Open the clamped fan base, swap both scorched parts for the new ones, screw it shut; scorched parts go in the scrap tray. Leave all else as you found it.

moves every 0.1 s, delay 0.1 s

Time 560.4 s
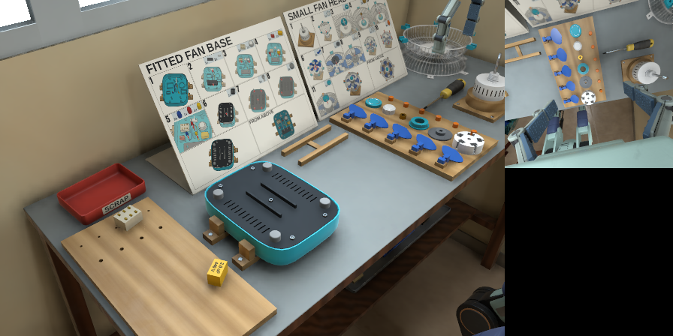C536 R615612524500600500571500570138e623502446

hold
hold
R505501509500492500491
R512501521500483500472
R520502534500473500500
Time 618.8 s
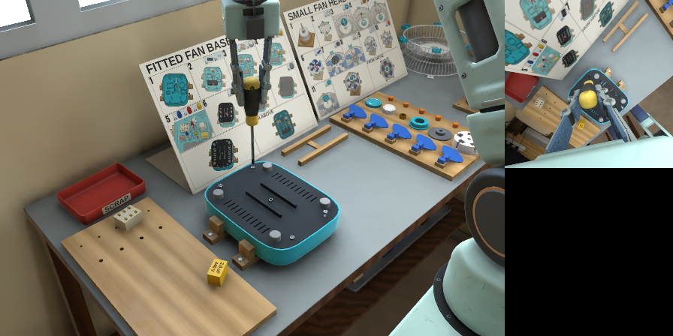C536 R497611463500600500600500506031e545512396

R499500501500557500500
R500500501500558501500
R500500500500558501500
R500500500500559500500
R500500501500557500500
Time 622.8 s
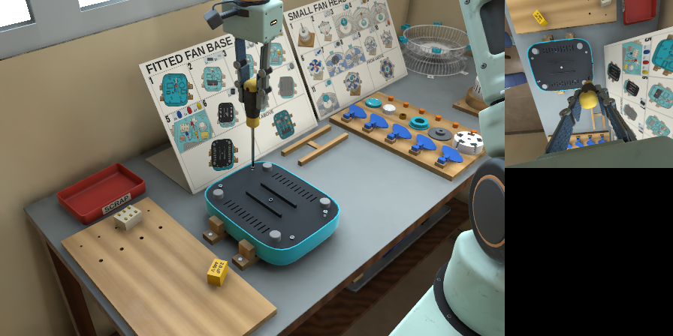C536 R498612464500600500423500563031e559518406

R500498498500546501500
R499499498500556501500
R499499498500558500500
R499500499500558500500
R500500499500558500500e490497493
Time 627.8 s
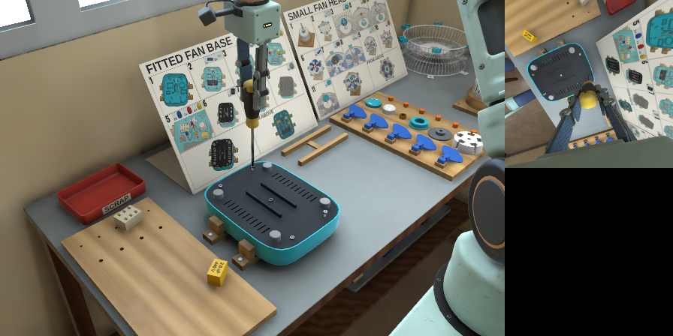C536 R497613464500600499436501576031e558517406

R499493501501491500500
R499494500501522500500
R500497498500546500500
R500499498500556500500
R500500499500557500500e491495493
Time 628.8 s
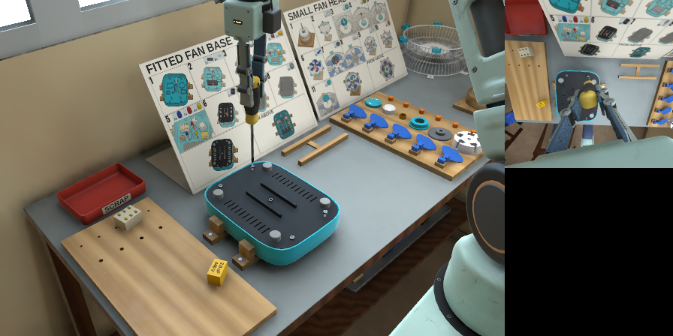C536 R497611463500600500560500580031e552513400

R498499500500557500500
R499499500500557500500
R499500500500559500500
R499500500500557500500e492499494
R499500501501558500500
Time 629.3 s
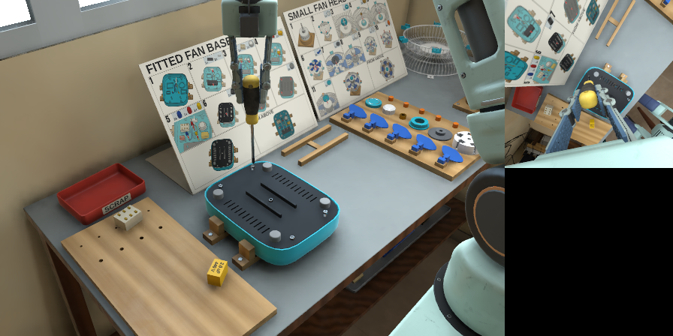C536 R497610463500600500599500486031e545512396

R499500501500559500500
R500500500500558501500
R500500501500558500500
R500500501500559500500
R500500501500558500500
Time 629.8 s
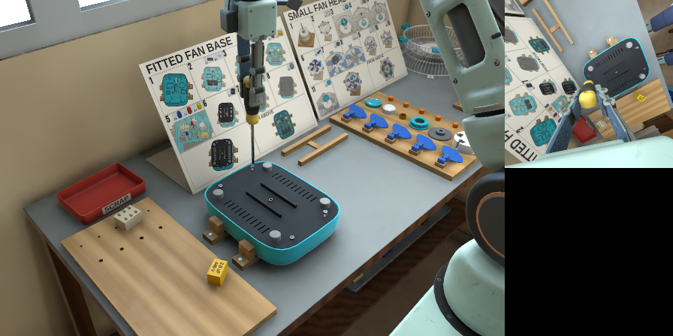C536 R496610464500600500523500403031e538512392

R501501500500558500500
R501501500500559500500e491501495
R501502501500555500500
R501504501500534499500
R500506500500512499500
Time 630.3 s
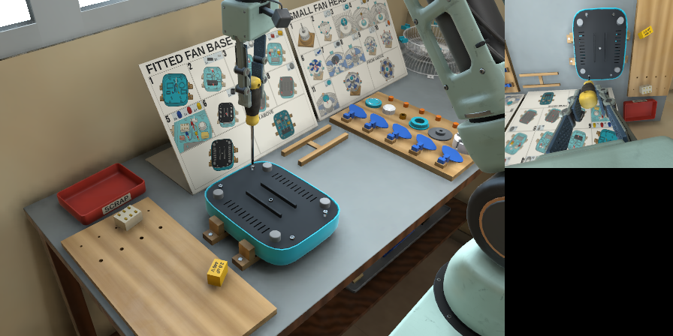C536 R497611464500600500437500423031e533512390

R500504500
R500501500500500500500
R500501500
R500501500500500500500
hold
R500501500500496500500
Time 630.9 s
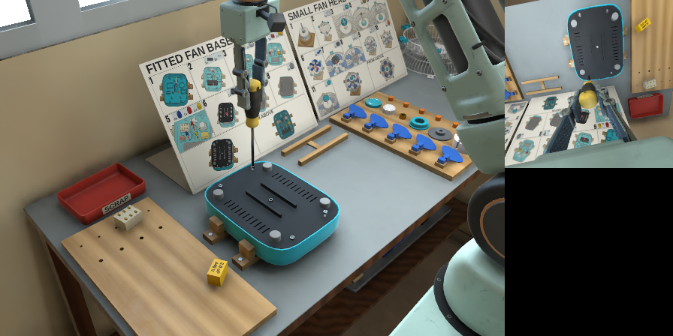C536 R497612464500600500434500425031e532513390

R500501500500476500500
R499501499500454500500
R500501499500443500500
R500501499500442500500
R500501500500442500500
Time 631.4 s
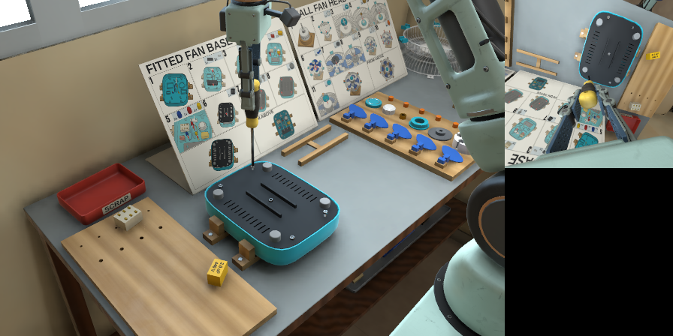C536 R496612464500600500484500401031e535512391

R500501500500442500500e514500509
R501501500500442500500
R501501500500442500500
R501501500500441499500
R501501500500443499500
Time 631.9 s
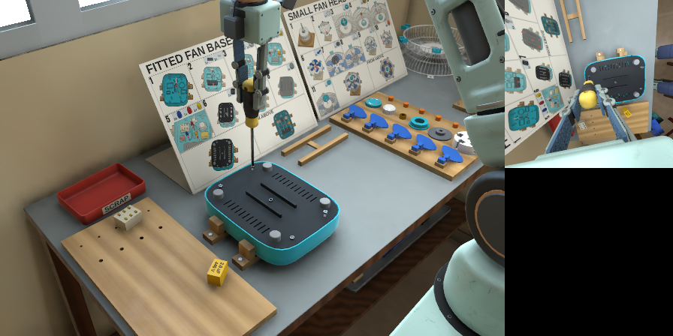C536 R496612463500600500580500440031e542512394

R502501500500443500500
R502501501500442500500
R502501501501441500500e514502509
R501501501501442500500
R501501501501442500500
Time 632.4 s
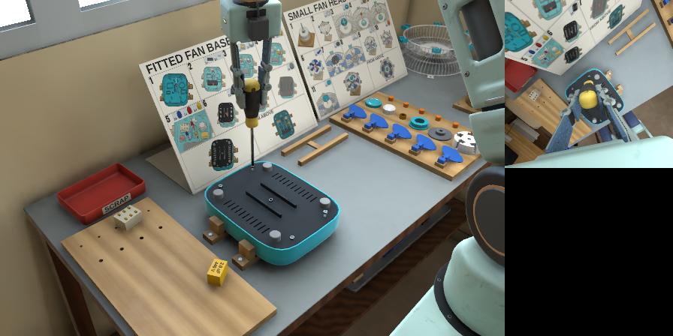C536 R497612463500600499591500542031e548513398

R501501502501442499500
R501501502501442500500
R501501502501442500500
R501500502501442500500e514506510
R500500502501441500500
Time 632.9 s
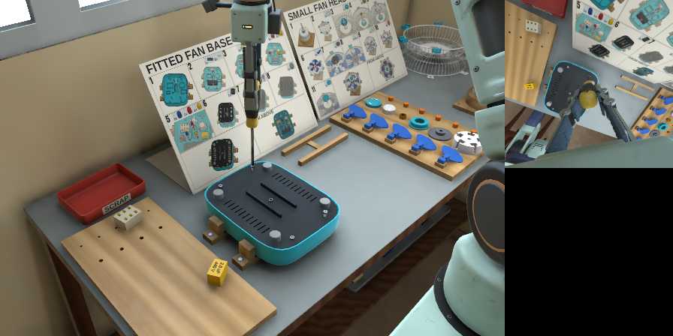C536 R497612463500600499506501600031e554515402

R500500503500442500500
R500499503501446500500
R500496502501466500500
R500493501501491501500
R500494499501522500500
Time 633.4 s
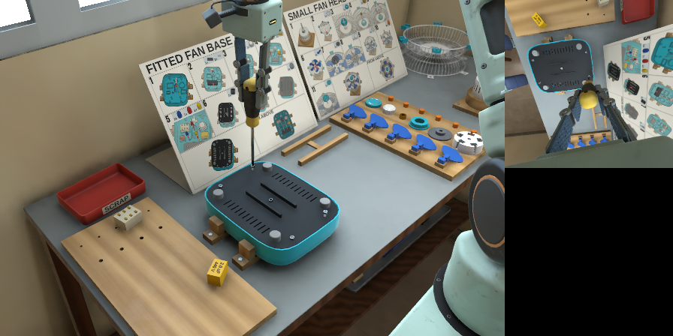C536 R497611464500600500422500563031e560518407

R500498498500546500500
R499499498500556500500
R500500499500558500500e491494492
R500499499500557500500
R500500499500558501500
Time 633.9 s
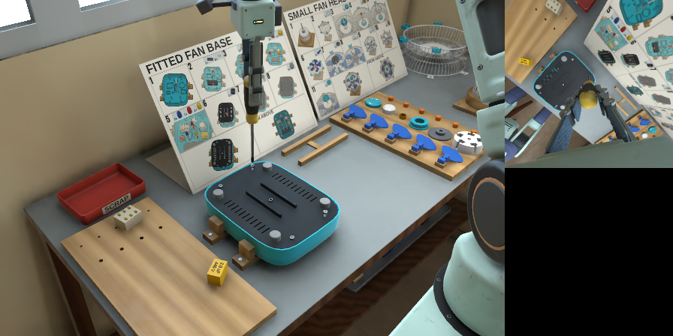C536 R497610464500600500487500599031e555515403

R499500499500557501500
R499500499500557500500
R499500500500559500500
R498499500500558500500
R499499500500557500500
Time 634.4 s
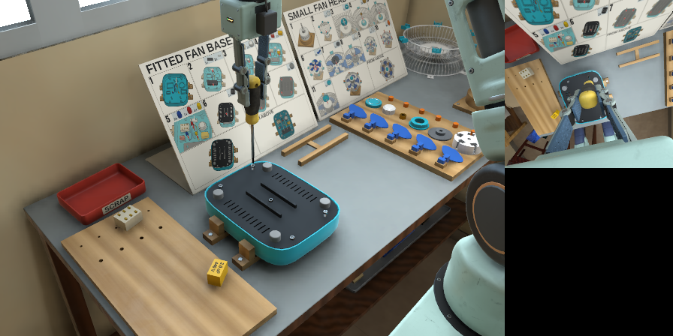C536 R497610463500600500588500547031e547512397

R499500500500557500500e492499495
R499500500500559501500
R499500500500559501500
R499500501500557500500
R500500501500557500500
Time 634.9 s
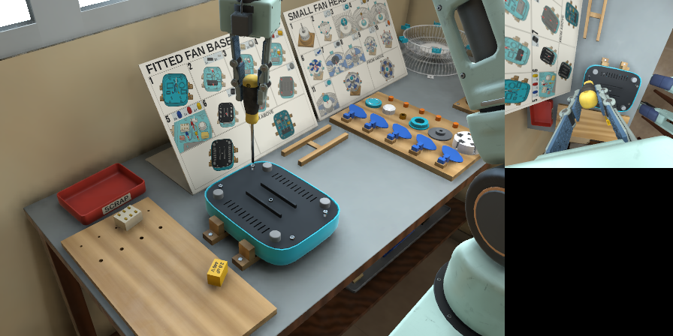C536 R496610463500600500583500445031e542512394

R500500501500558500500
R500500501500559500500
R500500501500559500500
R501500500500558500500
R501501500500557500500
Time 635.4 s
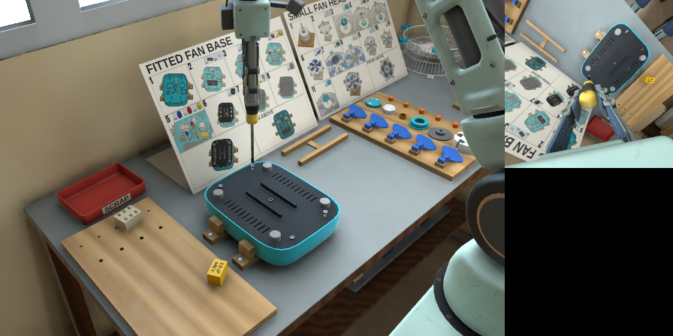C536 R496610464500600500501500400031e537512391

R501502501500554499500e492502496
R501505501500535499500
R500506500
R500504499
R500501500500500500500
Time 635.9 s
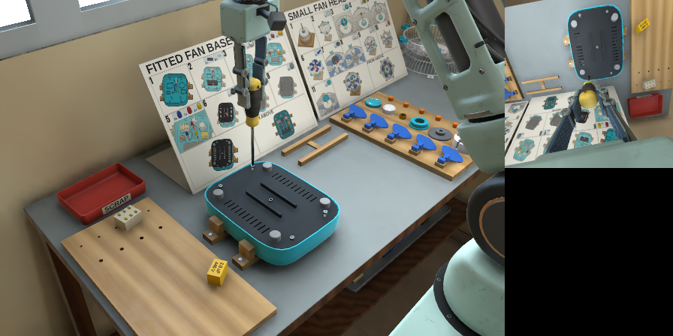C536 R497612464500600500434500425031e533513390

hold
hold
R500502499500476500500
R500502499500452500500
R500502499500443500500
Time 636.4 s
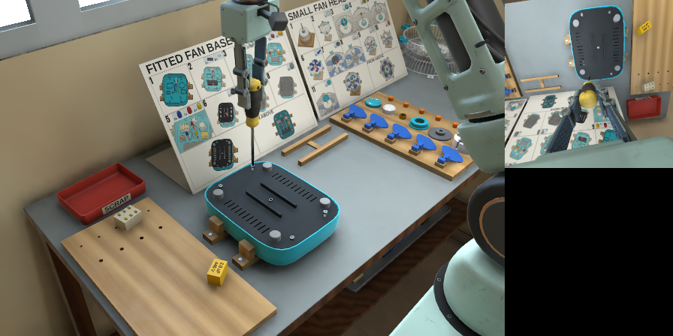C536 R497612464500600500444500417031e534513390

R500502500500441500500
R500502500500441500500
R500502500500441500500
R501502500500442500500
R501501500500441500500e514501508
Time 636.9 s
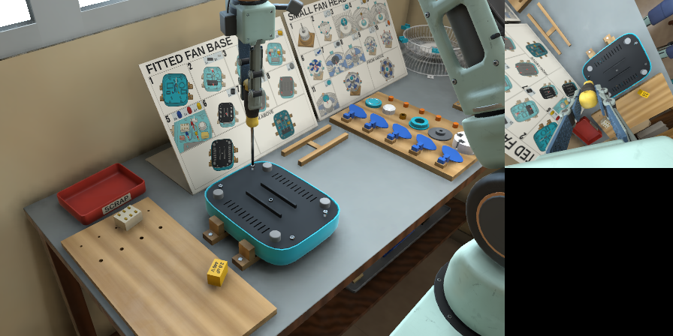C536 R496612464500600500545500411031e539512393

R501501500500442500500
R501501500500441499500
R501501500501442499500
R501501501500443500500
R502501501500443500500
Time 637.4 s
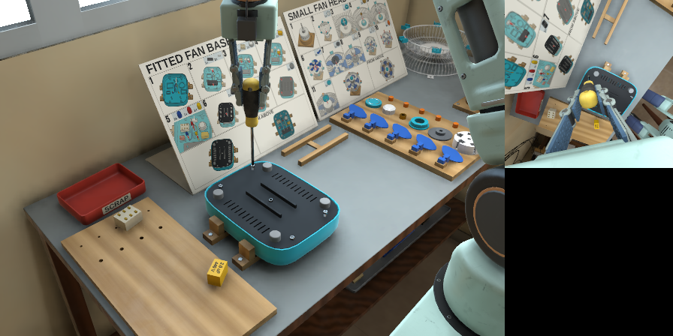C536 R497612463500600500600500498031e545512396

R501501501500442500500e514503509
R501501501501441499500
R500501502501447500500
R500499502500466500500
R500497501
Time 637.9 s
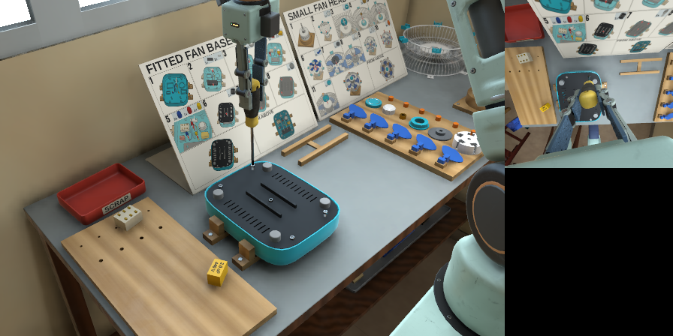C536 R497612463500600499545501589031e552514401

R499496500501498500500
hold
hold
R501500499
R501499500
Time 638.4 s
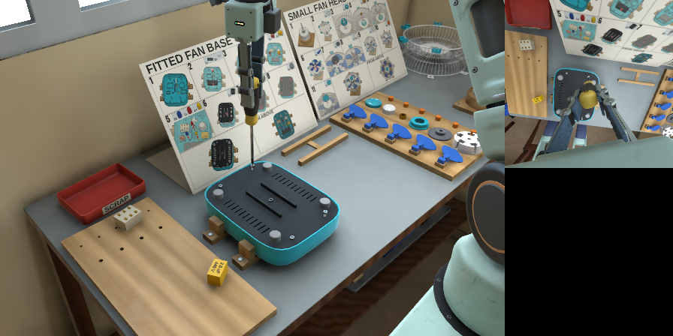C536 R497611464500600500541500591031e552514401

R501499501
hold
R500500500
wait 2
R499498500
R500495500500502500500
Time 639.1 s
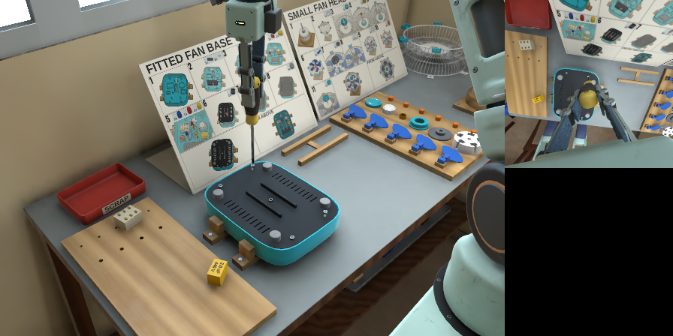C536 R497611464500600500541500591031e552514401

R500494499500510500500
R501494497500520500500
R503497487500535500500
R507498477500547500500
R510499471500553500500
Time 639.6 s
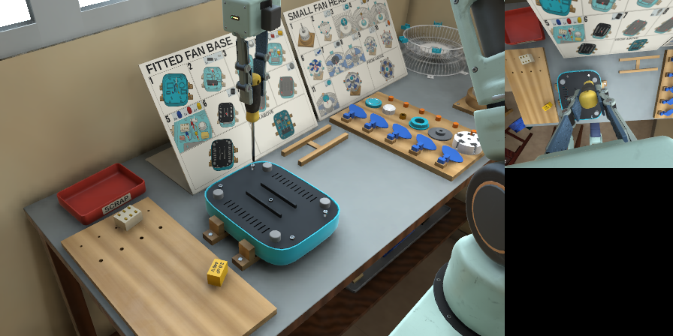C536 R498609461500600500567500574031e551511397

R510500470500557500500e502482473
R510500470499558500500
R510500470499559500500
R509499471500555500500
R508500474500551500500
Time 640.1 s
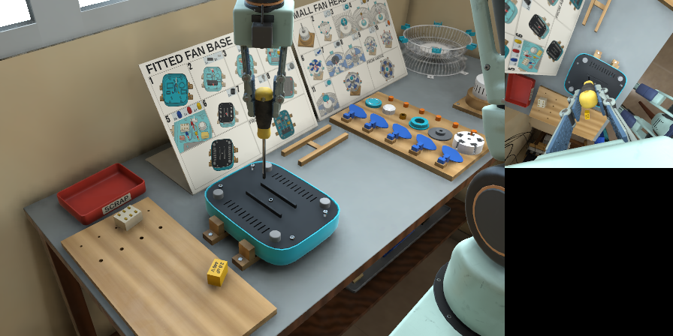C536 R503609444500600500595500469031e551500379

R506504482499539500500
R503508491499525500500
R501508497500513500500
R501505498500504500500
R501502499
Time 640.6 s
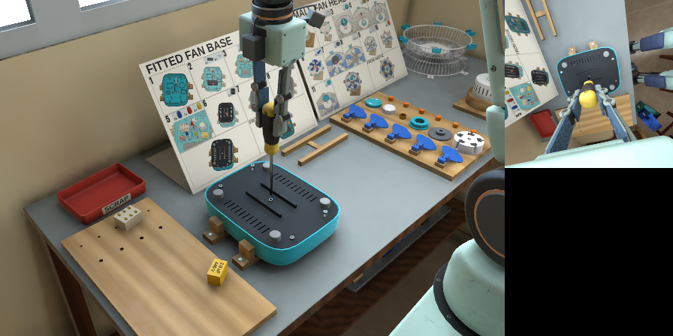C536 R505611437500600500567500426031e551499375

R500501500
hold
hold
hold
R500502500
R500504500
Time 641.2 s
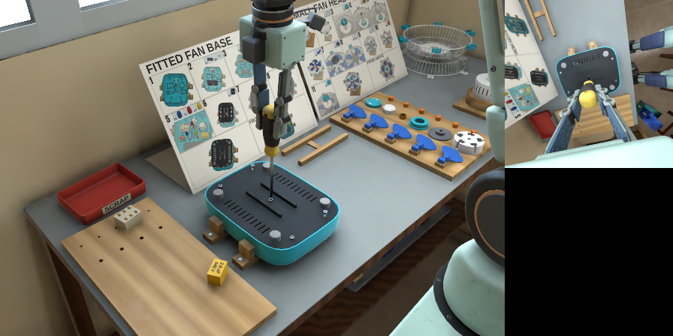C536 R505612437500600500567500426031e551499375

R499506499
R499507499
R500504500
hold
hold
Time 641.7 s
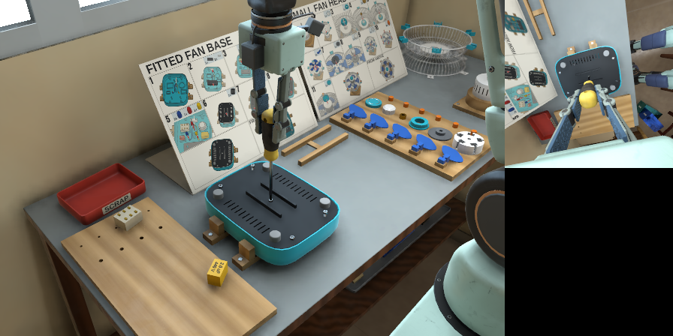C536 R505614437500600500567500426031e550499376

R500502500500476500500
R500502499500452500500
R501502499500442500500
R501502499500441500500e510500507
R501502500500440500500
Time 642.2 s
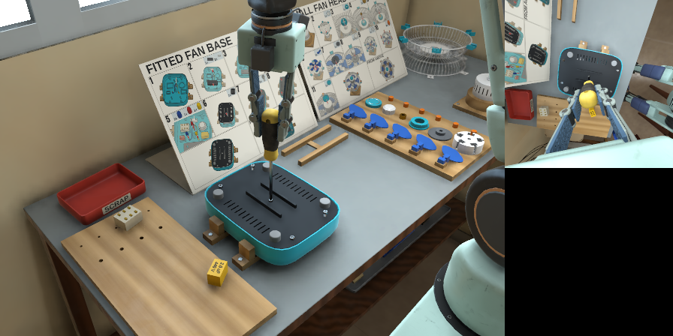C536 R505614436500600500596500472031e552499377

R501502501500441500500
R501502501500440500500
R500502501500441500500
R500502501500440500500
R500502501500441500500
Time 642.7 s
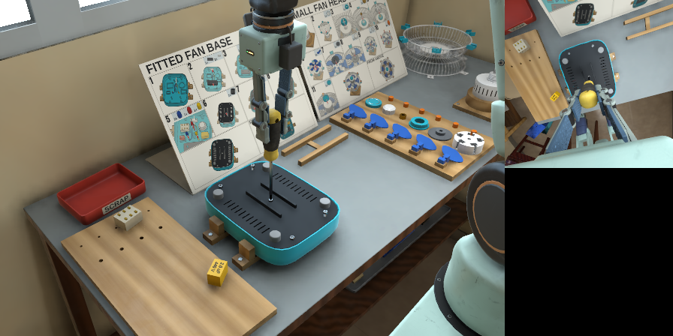C536 R506614436500600500569500573031e557500380

R500502501500441500500e512503509
R500502501500440500500
R500502501500441501500
R500501501500442501500
R500501501500440501500
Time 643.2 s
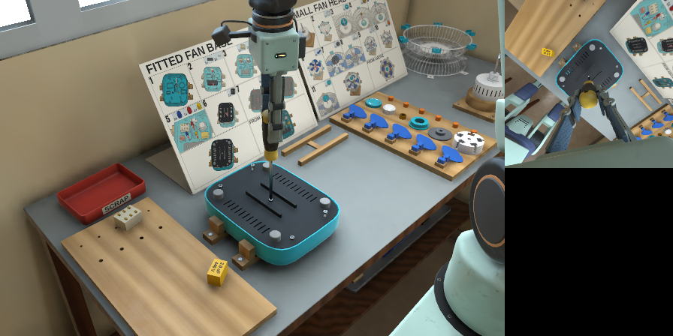C536 R506614437501600500457500590031e563502386

R499501501500442500500e515507512
R499501501500441500500
R499501501500442501500
R500501501500441501500
R499500501500444501500
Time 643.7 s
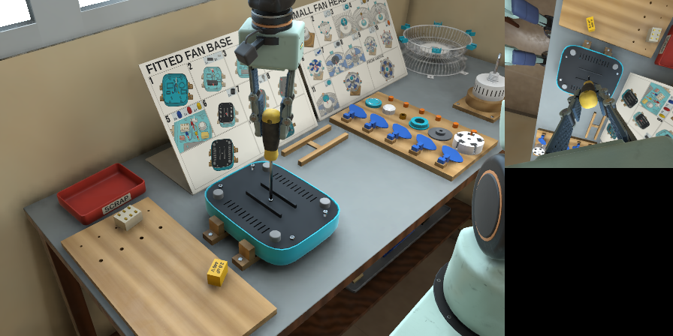C536 R506614437501600500400501505031e570505392

R499497501500465501500
R500494501500491501500
R500494500500522501500
R501497499500546500500
R500499499500556500500
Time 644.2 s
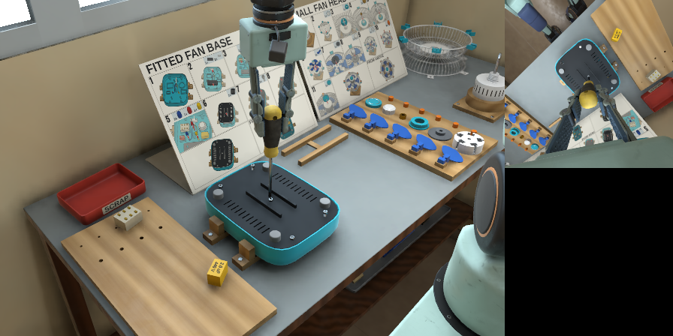C536 R506612437500600500403500477031e572506392

R500500500500557500500
R501500500500558500500e489494490
R500500499500558500500
R500500499500558500500
R500499499500558500500
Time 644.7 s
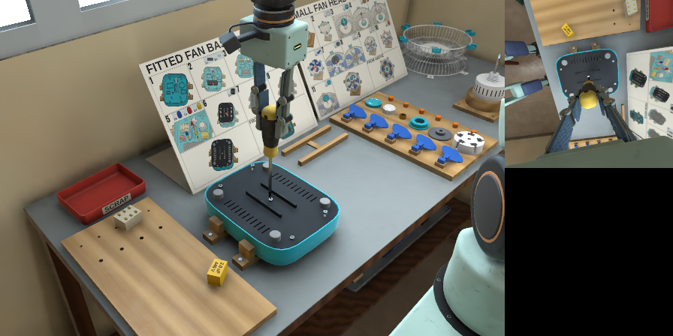C536 R506612437500600500433500574031e565502386

R500499499500557500500
R500500499500558500500
R500500499500557500500
R500500500500557500500
R500500500500558501500
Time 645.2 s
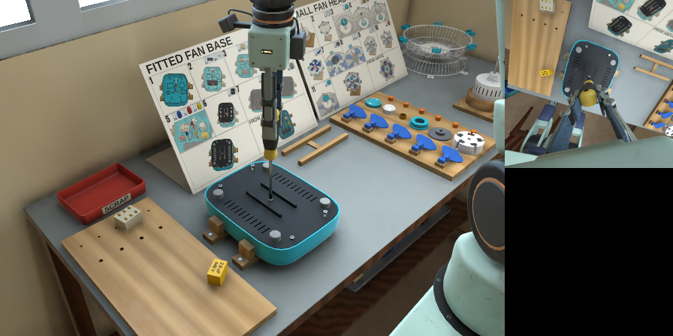C536 R506612437500600500534500594031e559500381

R499500500500557501500e495499496
R499500500500557500500
R499500500500558500500
R499500500500558501500
R500499500501557501500
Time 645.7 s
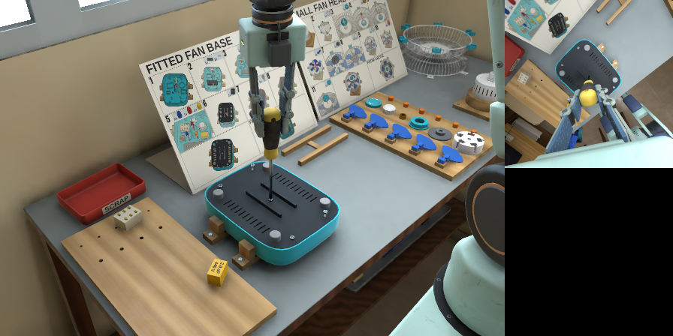C536 R505612437500600500600500503031e554499377

R499500500501558501500
R499500500500559500500
R499501500500558501500
R500503501500555501500
R500505501500534501500
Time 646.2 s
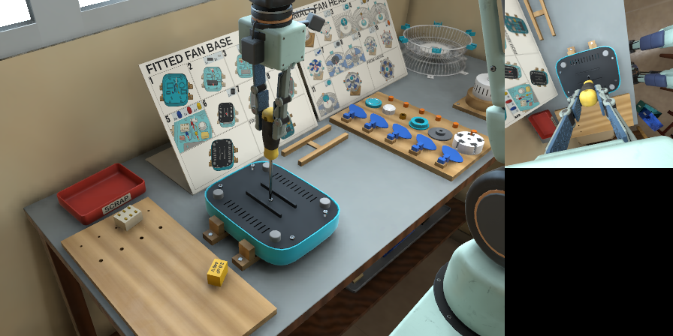C536 R505612437500600500558500419031e551499375

R499507501
R500506500
hold
hold
R499506500500500500500
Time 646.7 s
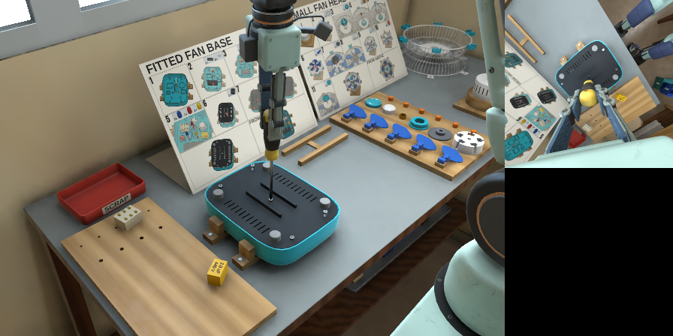C536 R505612437500600500531500405031e549499375

hold
hold
R500501500
R500497500
R500496500
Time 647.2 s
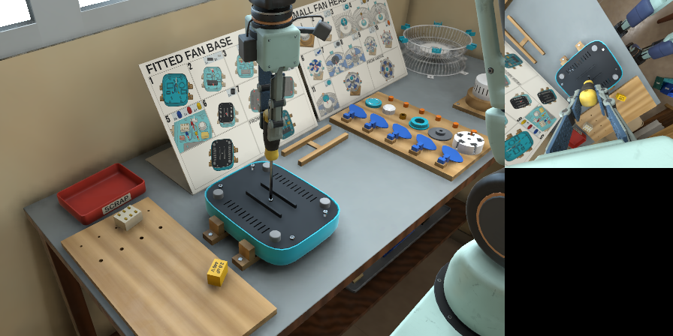C536 R505612437500600500531500405031e549499374

hold
hold
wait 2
R500501500
R500503500
R501506500
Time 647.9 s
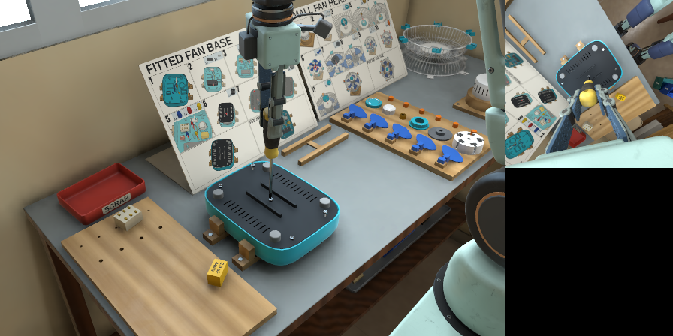C536 R505612437500600500531500405031e549499374

R500508500e501501505
R500507500
hold
hold
hold
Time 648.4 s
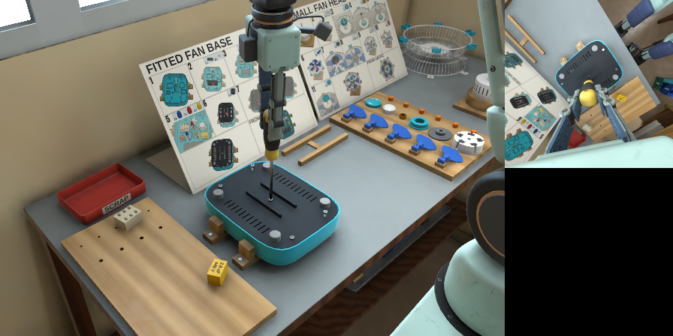C536 R505612437500600500531500405031e550499375

R500502500
R501496500
R505494501
R509493503
hold
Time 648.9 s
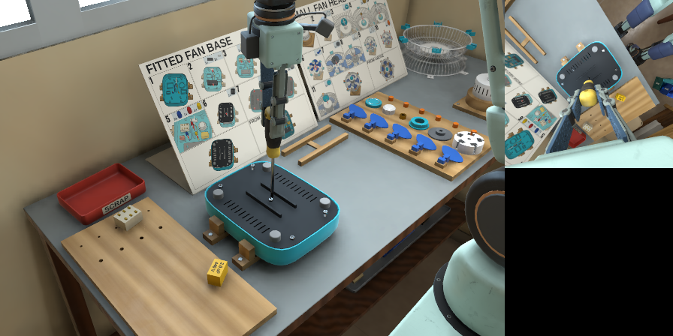C536 R507611437500600500531500405031e551498374

R502499501
hold
hold
hold
R495498498
R491497497
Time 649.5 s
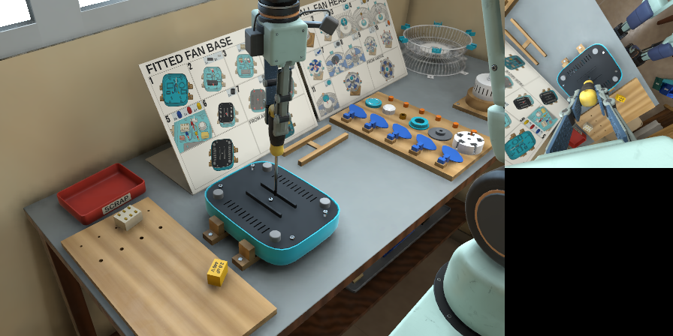C536 R508610437500600500531500405031e551498374

R493499498
R498503499
R500507500
R500508500
R500506500
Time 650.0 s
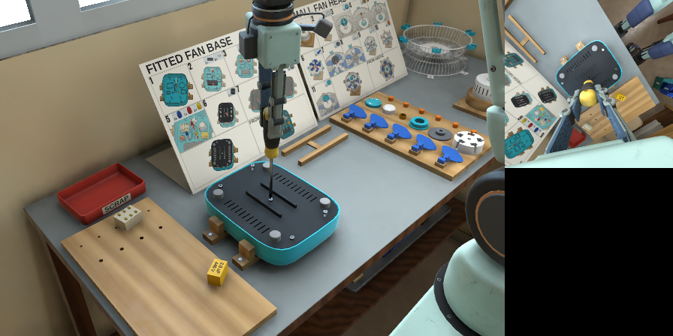C536 R505612437500600500531500405031e550498374

hold
hold
R500501500500476500500
R500501500500452500500
R501501500500443500500
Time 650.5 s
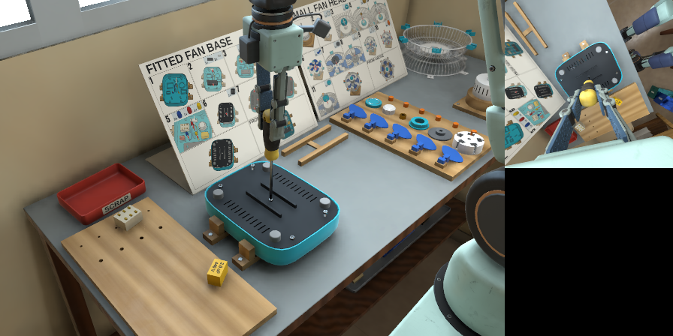C536 R505612437500600500553500415031e550499375

R501501500500442500500
R501501500500441500500
R500501501500443500500e509502507
R500501501500443500500
R501501501500443500500
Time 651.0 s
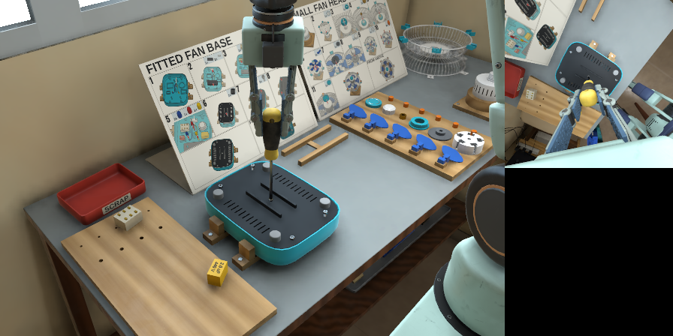C536 R506612437500600500598500518031e555499378

R500501501501442500500
R500501501501442500500
R500501502500443500500
R500501502500443500500e511503509
R500501501501442501500
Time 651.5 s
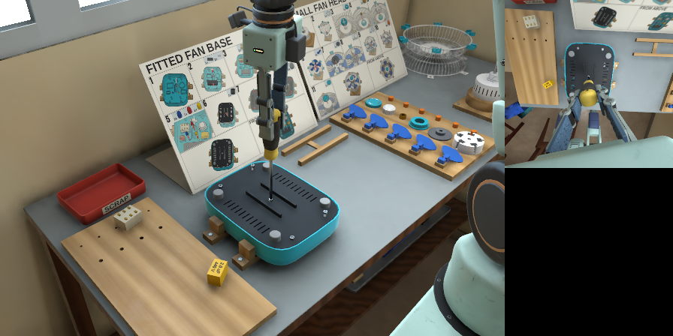C536 R506612437500600499541500591031e558500381

R500501501501441501500
R499501502500442500500
R498501502500442500500
R499501501500441501500e513505512
R499501500501442501500
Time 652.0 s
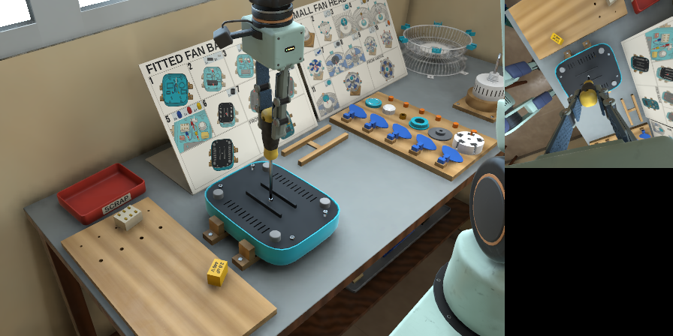C536 R506612437501600499438501578031e563502385

R499501500501443501500
R498501501500443501500
R499501501500441501500e517510516
R499500501500446501500
R499497501500466501500
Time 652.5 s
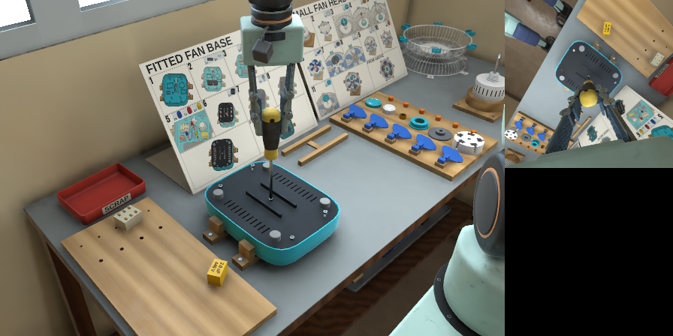C536 R505612437501600500401501483031e570505392

R499493501500491501500
R500494500500522501500
R501497499500546500500
R500500500500557500500
R500500500500558500500
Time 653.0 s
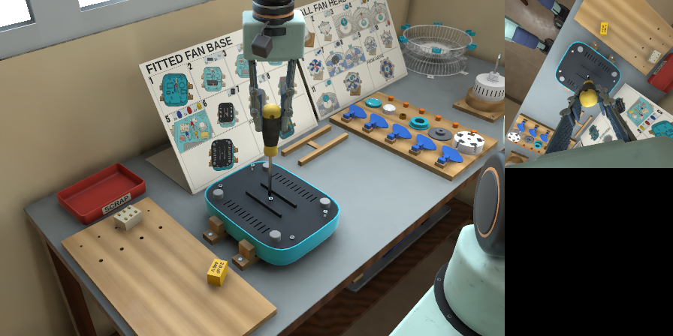C536 R505610437500600500400500508031e571504391

R501500500500557500500
R501499500500558500500
R501499500500558500500
R501500500500557500500e492497493
R500500499500557500500
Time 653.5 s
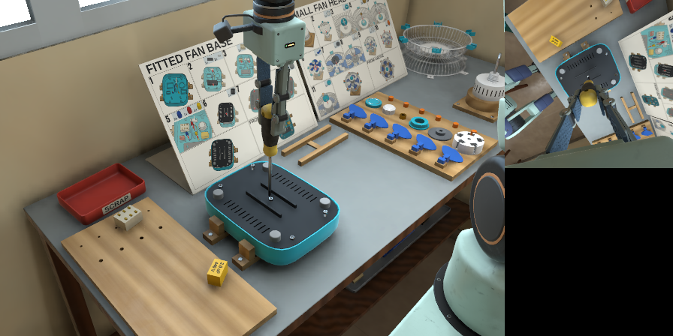C536 R506610437500600500460500592031e563501384

R500500499500559500500
R500500499500558500500
R501500499500558500500
R500500500500557501500
R500500499500557501500
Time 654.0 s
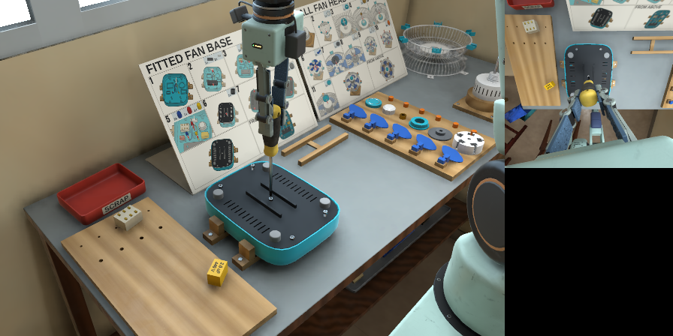C536 R506610437500600500563500578031e558499380

R500499499500558500500
R499499499500558500500
R499500500500557500500
R500500500500557500500e496500497
R500500500500559501500
